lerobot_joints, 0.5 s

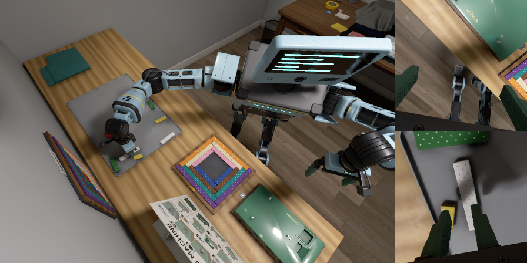R joints 101 79 -64 81 86 -94 36, 473 -599 50, 0 2 -100, -58 -81 -1, 28. L joints 156 37 -92 95 -61 105 -118, 478 182 295, 0 0 -100, 0 -100 0, 110. Torso joints 323. Base. Camera 825 -191 948, -52 -12 -85, -26 96 3
{"right_j1.pos": 101.4, "right_j2.pos": 79.1, "right_j3.pos": -63.8, "right_j4.pos": 80.6, "right_j5.pos": 86.1, "right_j6.pos": -94.5, "right_j7.pos": 36.0, "right_grip.pos": 25, "left_j1.pos": 156.1, "left_j2.pos": 36.9, "left_j3.pos": -92.3, "left_j4.pos": 95.3, "left_j5.pos": -61.2, "left_j6.pos": 104.8, "left_j7.pos": -118.3, "left_grip.pos": 100, "t1.pos": 322.8, "forward.pos": 0.0, "left.pos": 0.0, "turn_left.pos": 0.0}

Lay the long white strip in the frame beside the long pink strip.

{"right_j1.pos": 100.7, "right_j2.pos": 78.5, "right_j3.pos": -63.7, "right_j4.pos": 76.5, "right_j5.pos": 85.3, "right_j6.pos": -93.4, "right_j7.pos": 32.4, "right_grip.pos": 25, "left_j1.pos": 156.1, "left_j2.pos": 36.9, "left_j3.pos": -92.3, "left_j4.pos": 95.3, "left_j5.pos": -61.2, "left_j6.pos": 104.8, "left_j7.pos": -118.3, "left_grip.pos": 100, "t1.pos": 322.8, "forward.pos": -0.2, "left.pos": -0.2, "turn_left.pos": 0.0}
